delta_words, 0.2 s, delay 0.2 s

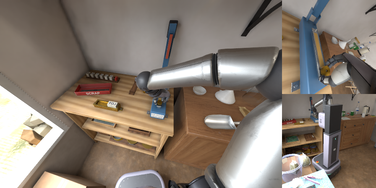R 100 385 316, 0 100 0, 92 0 40, 33, tips 13 16 104, 20 62 105, 5 62 105, -8 34 53. Base. Head -7 46. Camera 1282, 0 72 70, 100 0 0

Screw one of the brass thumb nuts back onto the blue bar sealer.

R left 1 near 1 ccw 61 open 1t500500500i500500500m500500500r500500502 B500500500 E499500
